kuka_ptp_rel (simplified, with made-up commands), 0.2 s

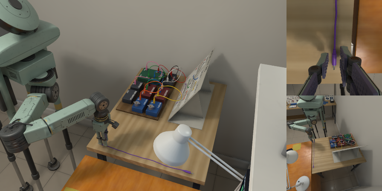R joints 63 97 -80 134 -79 92 59, 567 25 43, 0 0 -100, 20 -98 0, 21. Torso joints 582. Base. Camera 1243 -664 1059, -43 66 -61, 84 54 0

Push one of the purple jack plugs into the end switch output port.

PTP_REL {A1 0.12, A2 -0.57, A3 -1.57, A4 0.38, A5 -1.42, A6 -0.78, A7 0.77}
